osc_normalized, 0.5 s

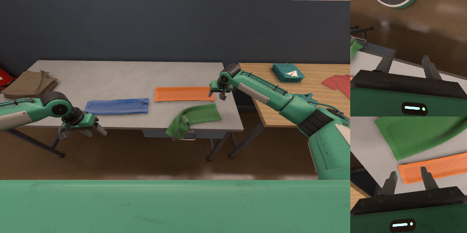R 704 -245 964, 30 4 -95, 0 100 4, 55. L 417 364 1001, -1 -18 -98, 0 98 -18, 65. Base. Head 0 54. Camera 128 1 1543, 58 0 -81, 0 -100 0

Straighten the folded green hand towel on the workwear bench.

[-0.208, -0.111, 0.074, -0.090, 0.376, 0.250, 0.00, 0.000, 0.000, 0.000, 0.000, 0.000, 0.000, -0.19, 0.000, 0.000, 0.000, 0.000, 0.000]
